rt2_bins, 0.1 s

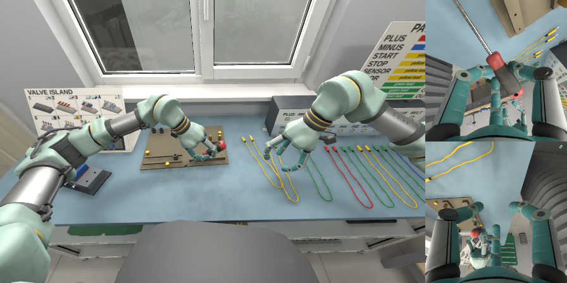R 444 -170 984, -1 31 -95, -91 40 14, 52, tips 0 -34 147, 29 17 147, -29 17 146. L 497 49 922, 5 -53 -84, 100 8 1, 25, tips 0 32 146, 12 -7 145, -13 -9 145. Base. Head 5 46. Camera 107 6 1391, 69 6 -72, 8 -100 0

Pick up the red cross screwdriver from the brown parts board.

0 126 143 134 142 129 125 162 128 128 128 128 128 128 128 128 128 117 127 135 118 127 124 236 128 128 128 128 128 128 128 128 128 128 128 128 128 128
